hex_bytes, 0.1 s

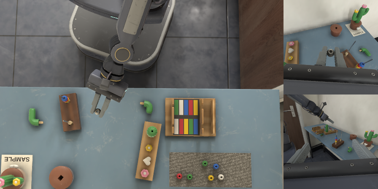R -518 1157 447, 77 11 -63, -63 -11 -77, 110. L -138 1227 112, -35 57 -74, -90 0 43, 18. Base. Camera 1434, 0 99 13, 100 0 0

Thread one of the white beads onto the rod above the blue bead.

80080080080080080000081292481A7CA80C809DDF800800800
